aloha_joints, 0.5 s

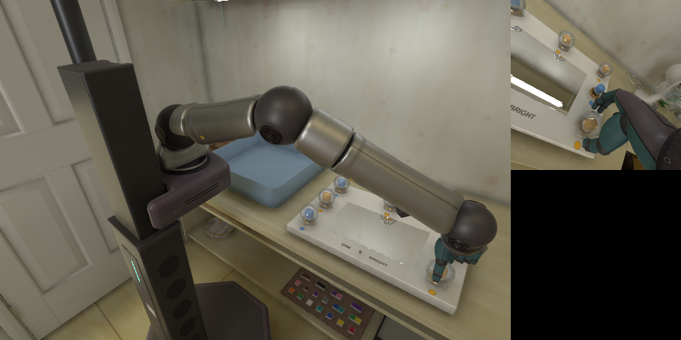R joints 90 75 26 48 14 52 -88, 291 -619 81, 0 0 -100, 100 -7 0, 58, tips 14 9 124, 25 82 125, 7 82 126, -10 43 57, -22 42 51. Torso joints 708. Base. Camera -302 -609 606, 63 60 -49, 66 -75 -5
[1.571, 1.307, 0.459, 0.842, 0.249, 0.914, -1.539, 0.61, 0.014, 0.009, 0.124, 0.025, 0.082, 0.125, 0.007, 0.082, 0.126, -0.010, 0.043, 0.057, -0.022, 0.042, 0.051, 0.708, 0.000, 0.000, 0.000]

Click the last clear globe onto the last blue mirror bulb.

[1.625, 1.080, 0.499, 1.173, 0.274, 0.814, -1.537, 0.69, 0.015, 0.006, 0.124, 0.025, 0.088, 0.125, 0.007, 0.087, 0.126, -0.010, 0.040, 0.064, -0.022, 0.040, 0.058, 0.707, 0.000, 0.000, 0.000]
